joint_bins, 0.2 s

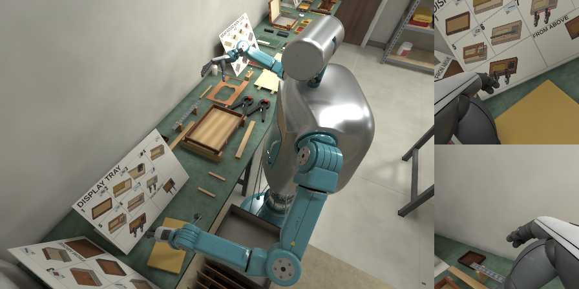R joints -13 48 39 99 105 -66 4, 407 -440 254, 21 78 -58, 98 -18 12, 96, tips 15 -12 123, 21 106 124, 4 106 125. L joints 23 52 -26 91 55 -50 9, 508 358 68, -1 -12 -99, -99 16 -1, 96, tips 15 32 111, 21 -125 111, 4 -126 112. Torso joints 364. Base. Camera 307 667 1011, 4 -64 -76, -100 -8 1

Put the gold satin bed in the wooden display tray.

128 128 128 128 128 128 128 255 128 128 128 128 128 128 128 128 128 125 123 126 119 126 137 123 255 128 128 128 128 128 128 128 128 128 128 128 128 128
